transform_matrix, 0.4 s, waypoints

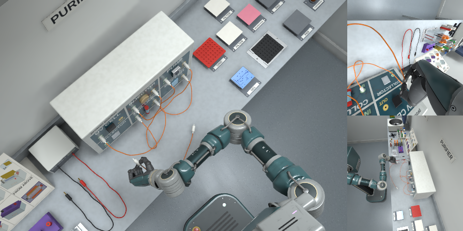R 514 135 215, 87 -19 -45, -13 80 -59, 3, tips 18 33 107, 19 57 109, 6 45 63, -10 43 56, -22 42 51. Base. Camera 292 161 1483, 20 -19 -96, -66 -76 1
matrix: -0.471 -0.125 0.873 0.514 -0.568 0.800 -0.192 0.135 -0.675 -0.587 -0.448 0.215; gripper: 0.003; thumb: 0.018 0.033 0.107; index: 0.019 0.057 0.109; middle: 0.006 0.045 0.063; ring: -0.010 0.043 0.056; little: -0.022 0.042 0.051
base: 0.000 0.000 0.000

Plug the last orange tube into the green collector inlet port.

matrix: -0.602 -0.065 0.796 0.544 -0.593 0.704 -0.390 0.186 -0.535 -0.707 -0.462 0.116; gripper: 0.000; thumb: 0.021 0.059 0.089; index: 0.025 0.032 0.088; little: -0.021 0.042 0.052
